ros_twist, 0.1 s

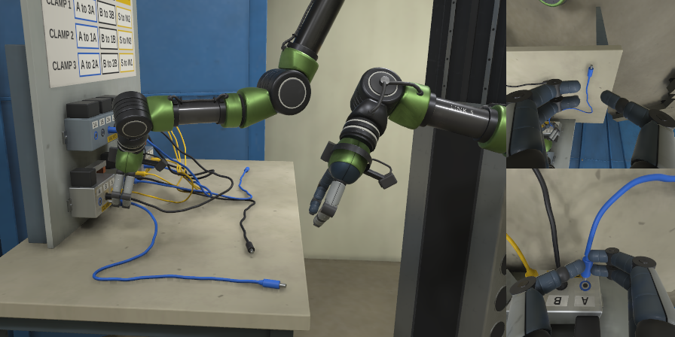R 591 -400 64, 18 -9 -98, 44 90 0, 4, tips 0 -15 127, 12 5 131, -12 6 132. L 392 48 133, 28 -27 -92, 68 73 0, 26, tips 0 22 130, 12 -21 130, -12 -21 130. Base. Camera 871 589 405, -53 -81 -25, -84 54 1

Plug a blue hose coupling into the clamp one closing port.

right_twist: {linear: {x: -0.003, y: -0.001, z: -0.005}, angular: {x: 0.00, y: 0.03, z: 0.01}}
right_gripper: {position: 0.000}
right_thumb: {thumb_x: 0.000, thumb_y: -0.017, thumb_z: 0.010}
right_index: {index_x: 0.000, index_y: 0.013, index_z: 0.007}
right_middle: {middle_x: 0.000, middle_y: 0.006, middle_z: 0.012}
left_twist: {linear: {x: 0.000, y: 0.000, z: 0.000}, angular: {x: 0.00, y: 0.00, z: 0.00}}
left_gripper: {position: 0.026}
left_thumb: {thumb_x: 0.000, thumb_y: 0.000, thumb_z: 0.000}
left_index: {index_x: 0.000, index_y: 0.000, index_z: 0.000}
left_middle: {middle_x: 0.000, middle_y: 0.000, middle_z: 0.000}
cmd_vel: {linear: {x: 0.000, y: 0.000}, angular: {z: 0.00}}
